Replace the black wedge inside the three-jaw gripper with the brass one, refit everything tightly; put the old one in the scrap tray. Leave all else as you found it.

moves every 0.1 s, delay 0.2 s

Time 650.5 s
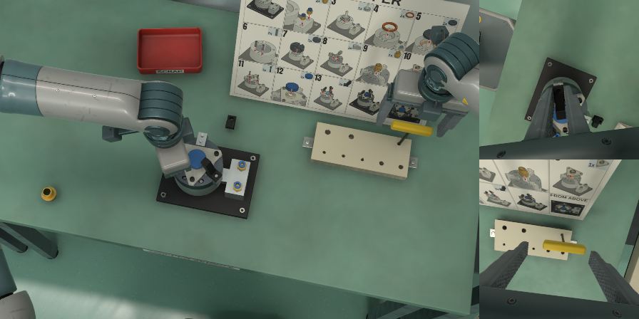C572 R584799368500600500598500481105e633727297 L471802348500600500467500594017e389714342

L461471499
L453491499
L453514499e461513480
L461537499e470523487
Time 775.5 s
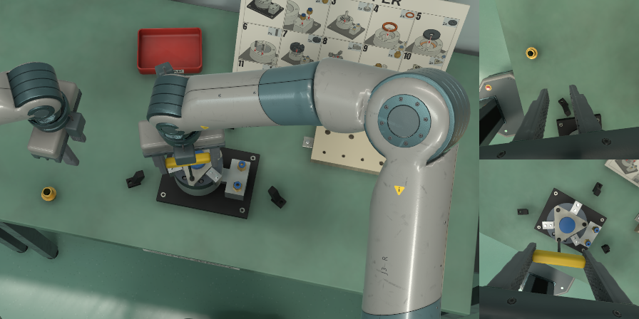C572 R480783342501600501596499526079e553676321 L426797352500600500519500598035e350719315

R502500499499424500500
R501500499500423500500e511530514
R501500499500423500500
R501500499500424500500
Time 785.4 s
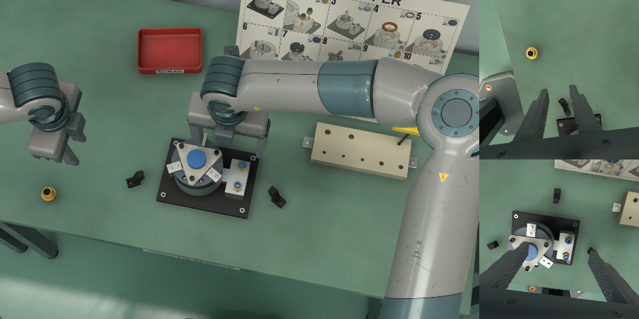C572 R495794354501600500598499481103e572695328 L426796352500600500519500598035e350719315

R479520495
R493515498
hold
R500501499
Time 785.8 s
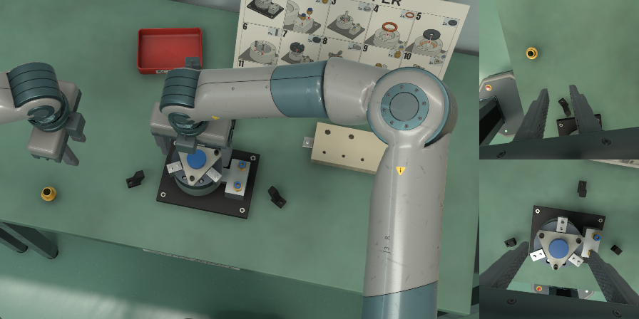C572 R482800351501600500598499481103e558698331 L426797352500600500519500598035e350718315

hold
hold
R501499499500500500460
R502503499500500500460
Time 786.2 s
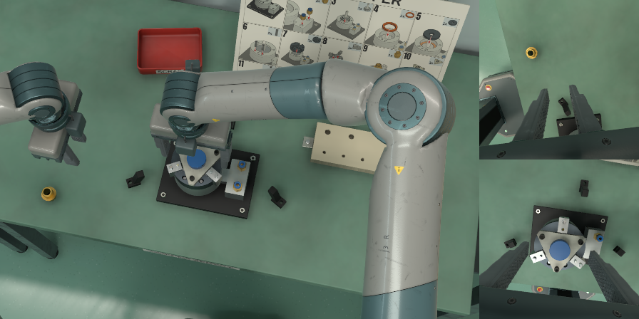C572 R482801351500600500598500481103e557700332 L426796352500600500519500598035e350718315

R503507499500500500460
R502511499500500500486
R501512499
R501509499
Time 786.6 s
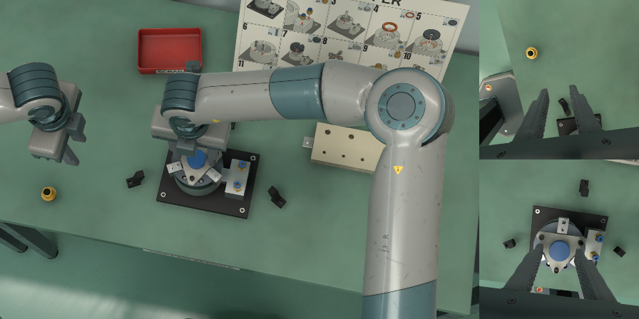C572 R482803351500600500598500481050e557700332 L426796352500600500519500598035e350718315

hold
hold
hold
hold
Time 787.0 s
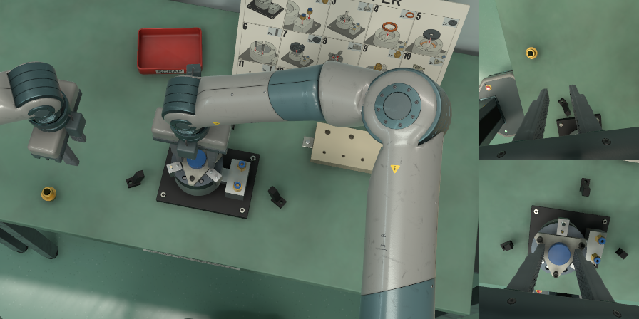C572 R482806352500600500598500481050e557702333 L426796352500600500519500598035e350719315

hold
hold
hold
R502499499
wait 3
R500499499500500500460
R500499499500500500460
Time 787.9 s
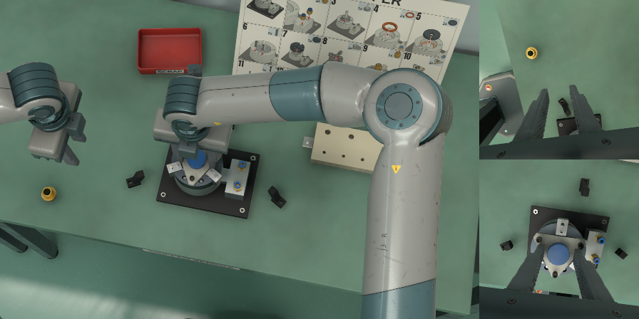C572 R482806352500600500598500481050e557702333 L426796352500600500519500598035e350719315

R501499498500500500462
R501499498
hold
R501497499
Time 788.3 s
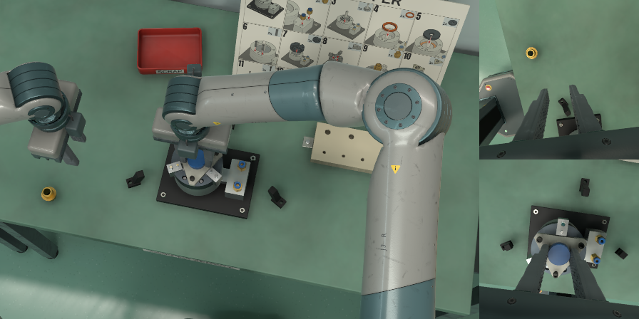C572 R482806351500600500598500481036e557702333 L426796352500600500519500598035e350719315

R501496499
R501495499
hold
hold
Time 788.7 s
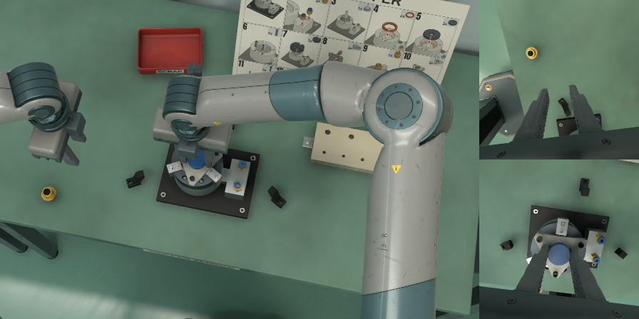C572 R482806351500600500598500481036e557702333 L426797352500600500519500598035e350719315

hold
R501494499 L501499499500500500493
R501489499
R501482499
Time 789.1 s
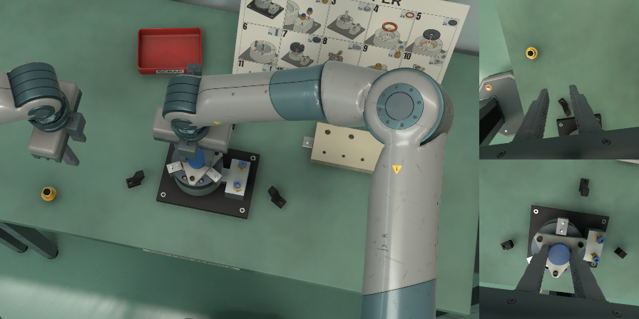C572 R482805351500600500598500481036e557702333 L426796352500600500519500598035e350718315

R501476498 L502499498
R501468498 L508499498
R503463498e505479491 L517499498
R513463497 L531499499
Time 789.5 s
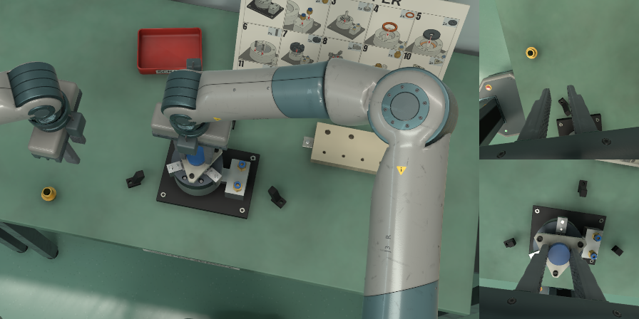C572 R482799351500600500598500481036e558699332 L426797352500600500519500598028e350719315

R526467494 L545499499
R543477491 L556498498e545492538
R555487488 L563498498e552490540
R563495486 L565498498e554490538
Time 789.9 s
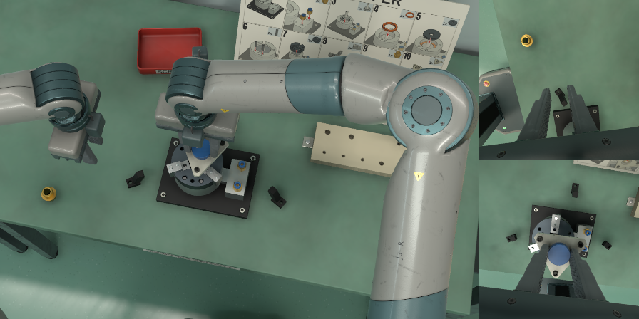C572 R487788351500600500598500481036e562692328 L436797352500600500519500598028e356718321

R564498485 L566499498e557493536
R564499486 L565500497
R564498486 L565501497
R564499486 L561504497
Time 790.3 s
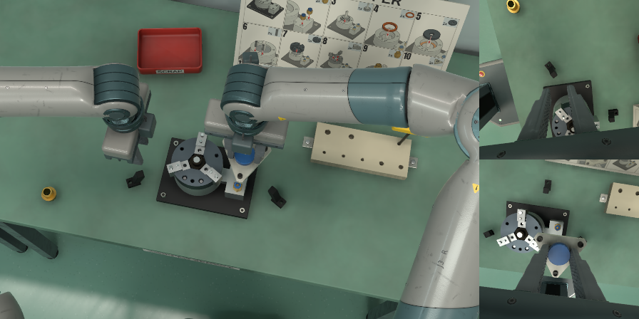C572 R505786347500600500598500481036e581689322 L455796352500600500519500598028e374714334

R561499486500500500500 L555509498
R551499488e543505474 L539514498e539507516
R538499491e531503480 L523516498
R521498494 L509513499
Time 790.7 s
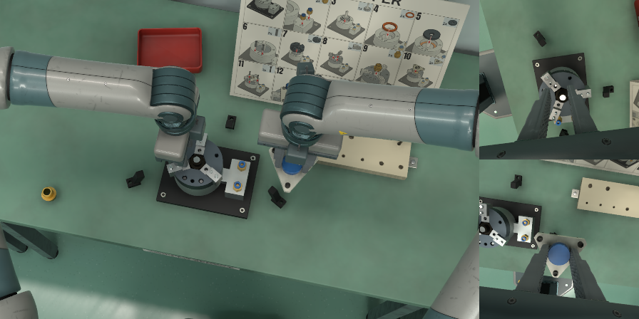C572 R526786343500600500598500481036e601690313 L476798351500600500519500598028e393714343

hold
hold
hold
hold
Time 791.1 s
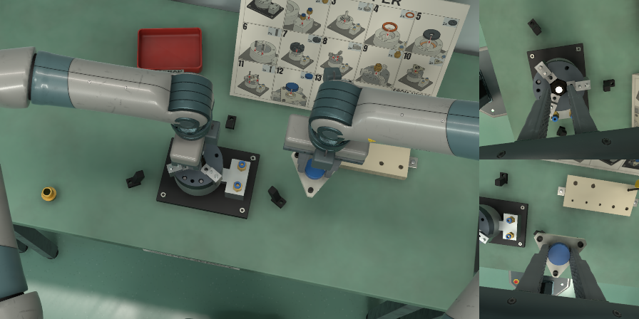C572 R536786341500600500598500481036e609690308 L482803351500600500519500598028e400716346

R500499499
hold
L499499499
R499499499 L498499499
R498499499
hold
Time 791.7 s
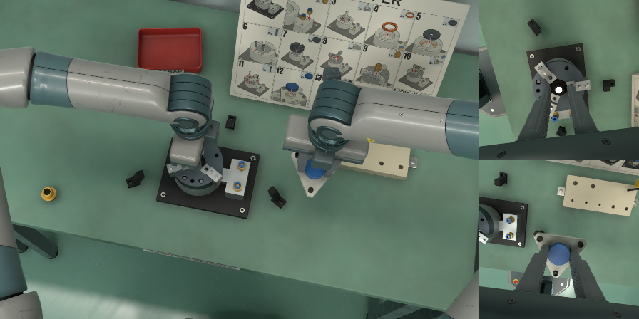C572 R536786341500600500598500481036e609690308 L482803351500600500519500598028e399716346

R499499499
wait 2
L499504499
L499509499
L499513499
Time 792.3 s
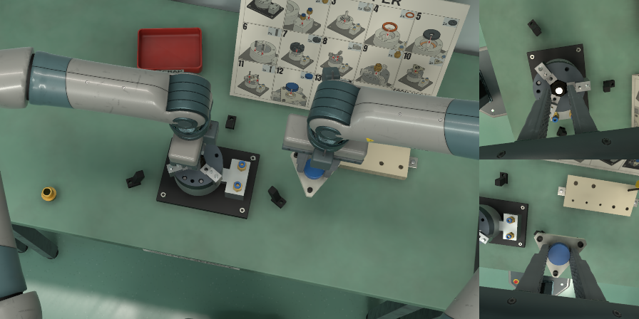C572 R536786341500600500598500481036e609690308 L482803351500600500519500598028e399716346

L500513499
L500510499
L500505498
hold
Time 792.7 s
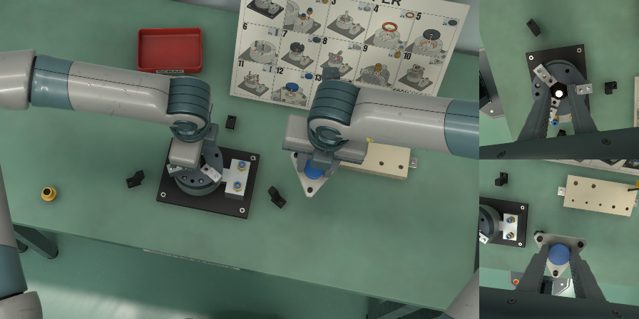C572 R536786341500600500598500481036e609690308 L482806351500600500519500598028e399718346

hold
hold
hold
L500499499500500500471
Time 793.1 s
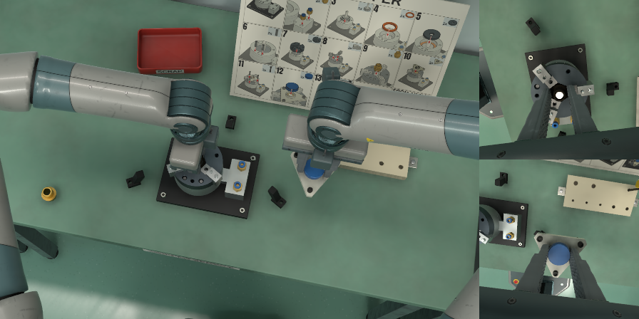C572 R536786341500600500598500481036e609690308 L482808351500600500519500598028e399719346

hold
L500499499
hold
L500496499
L500490499
L500484499
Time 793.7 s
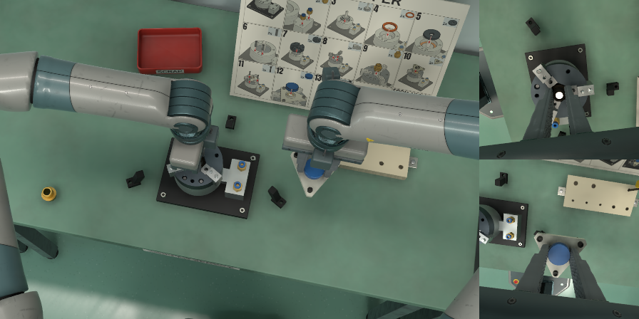C572 R536786341500600500598500481036e609690308 L482808351500600500519500598020e399719346

L500480499
L499476500
L499471502
L495468512
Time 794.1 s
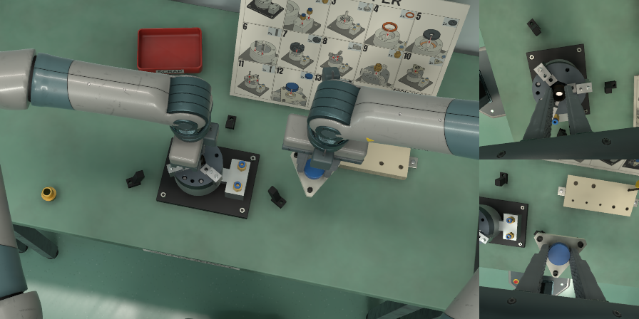C572 R536786341500600500598500481036e609690308 L482804351500600500519500598020e399717346

L490470527
L484478543e493494496
L480487556e495500498
L478495564e497505500
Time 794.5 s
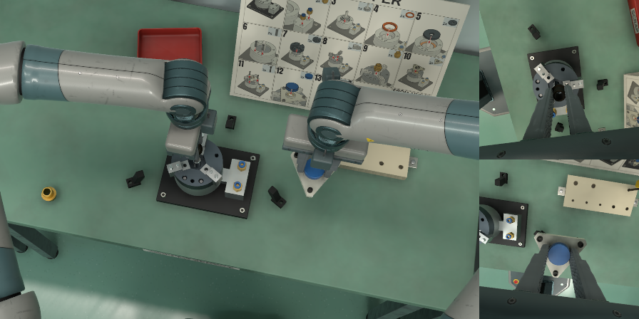C572 R536786341500600500598500481036e609690308 L481795353500600500519500598020e397713344

L477498567e501508502
L477499567
L477499567
L477499567
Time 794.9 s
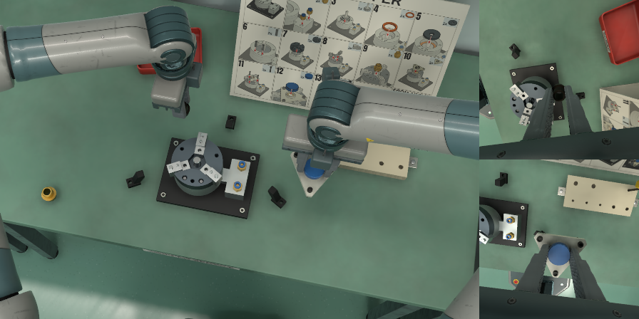C572 R536786341500600500598500481036e609690308 L475791372500600499519501598020e395713344

L477499568e522511509
L478502565e527511510
L479506561e530513510
L482520552
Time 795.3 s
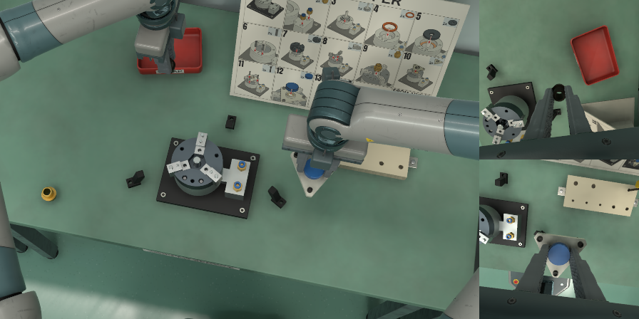C572 R536786341500600500598500481036e609690308 L466791398501600498519501598020e399717346

L486537542
L490552529
L494561518
L497557509e516535504
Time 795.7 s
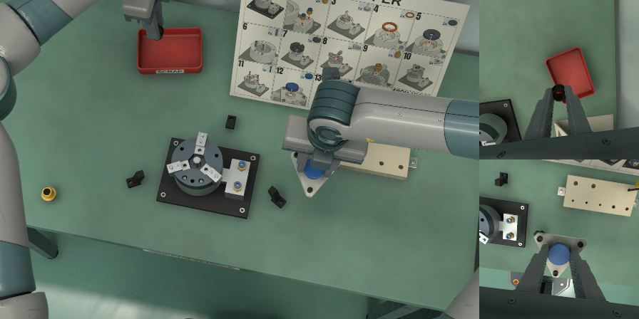C572 R536786341500600500598500481036e609690308 L460797417501600499519501598020e408723349

L498546503e512526503
L499530500e508517501
hold
hold
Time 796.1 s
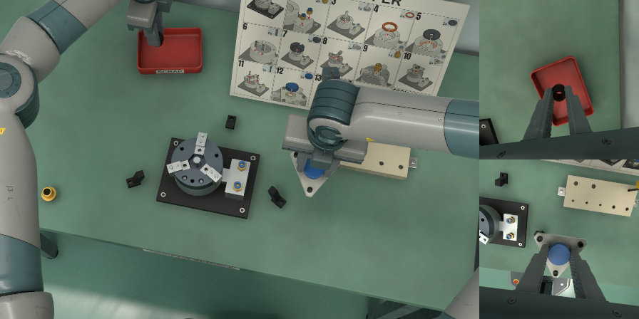C572 R536786341500600500598500481036e609690308 L458814422500600499519501598020e412734351

hold
hold
hold
L500507498
L500515498
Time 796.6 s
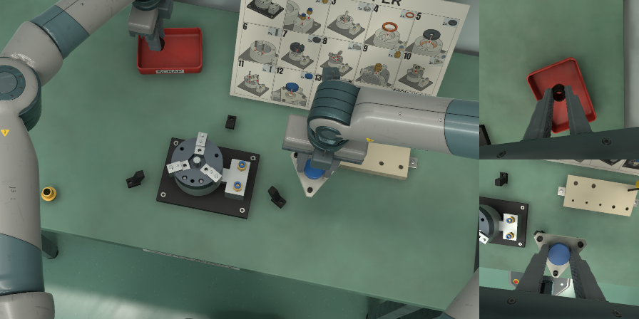C572 R536786341500600500598500481036e609690308 L458820422500600500519500598020e412736351

L500521498
L500520499
L500513499
hold
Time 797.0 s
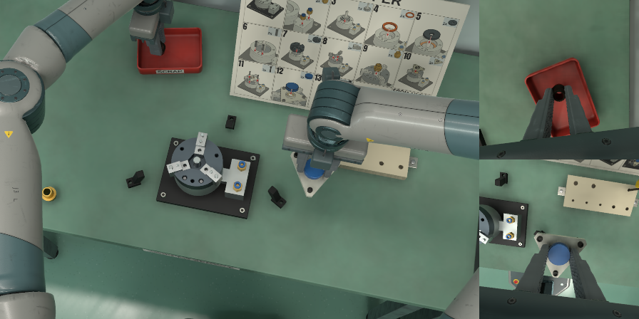C572 R536786341500600500598500481036e609690308 L458824422500600500519500598020e413739351

hold
hold
L499499499500499500516
hold
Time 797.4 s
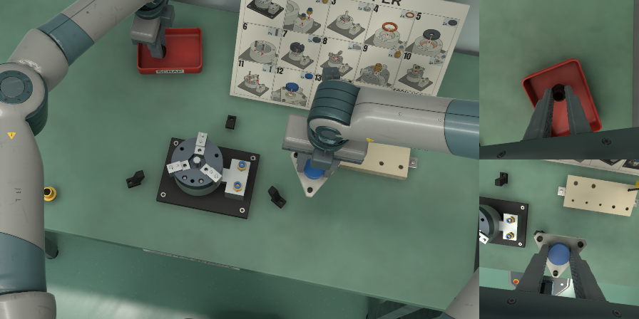C572 R536786341500600500598500481036e609690308 L458827422500600500519500598020e414741351

hold
hold
L500494498
L500486498
L498476495
